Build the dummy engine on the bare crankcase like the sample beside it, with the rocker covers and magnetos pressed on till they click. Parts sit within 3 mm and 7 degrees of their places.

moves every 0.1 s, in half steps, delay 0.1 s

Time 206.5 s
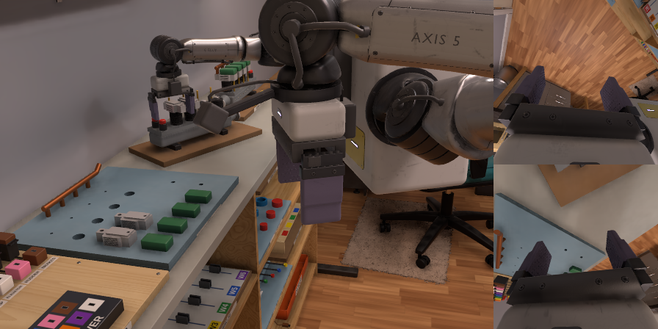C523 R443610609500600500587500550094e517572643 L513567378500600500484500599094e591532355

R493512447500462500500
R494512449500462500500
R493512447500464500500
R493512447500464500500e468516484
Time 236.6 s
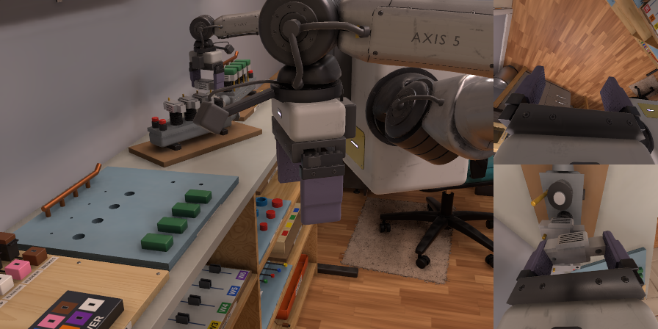C523 R465603666500600500579500439082e544551647 L513567378500600500484500599094e591532355

R508498535500520500500
R505498523500514500500
R504498515500508500500
R501500506500504500500
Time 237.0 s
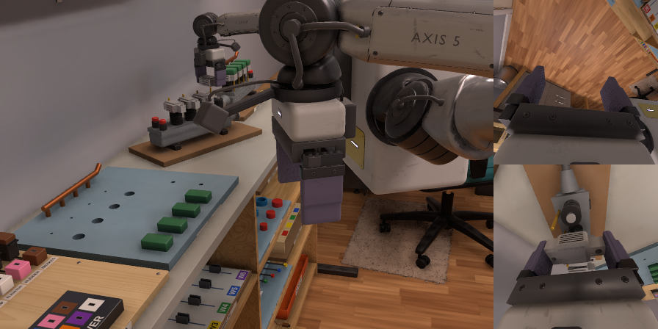C523 R466602674500600500569500427082e543551647 L513567378500600500484500599094e591532355

R500500502
hold
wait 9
R502502502
R505504505
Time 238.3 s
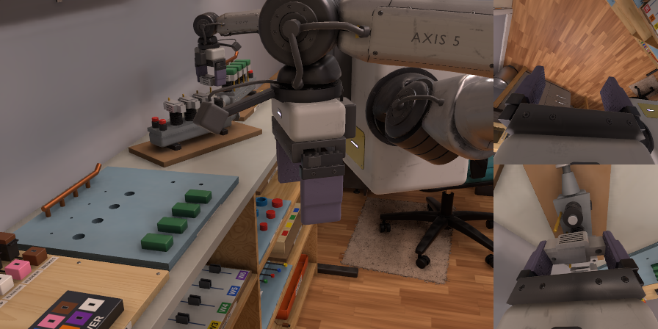C523 R467602675500600500567500426082e543551647 L513567378500600500484500599094e591532355

R507506505
R507506507
R505506507
R505506507
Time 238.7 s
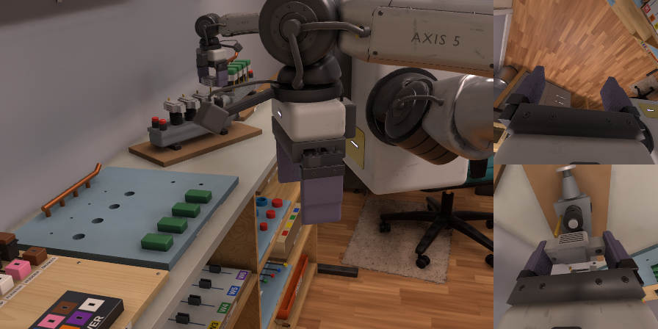C523 R468603676500600500567500426082e544551647 L513567378500600500484500599094e591532355

R507506505
R507506505
R505506507
R505508507
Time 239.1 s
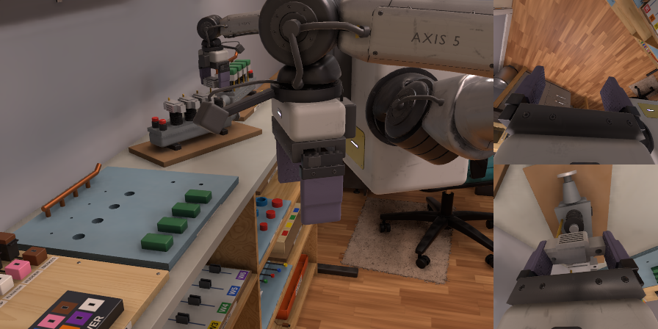C523 R469605678500600500567500426082e544551647 L513567378500600500484500599094e591532355

R504510502
R502510500
R500510500
R500510500
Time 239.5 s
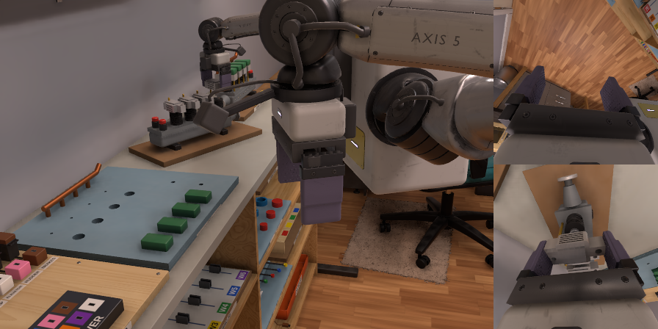C523 R470607679500600500567500426082e545551647 L513567378500600500484500599094e591532355

R500510500
R500510500
R500512500
R500512500
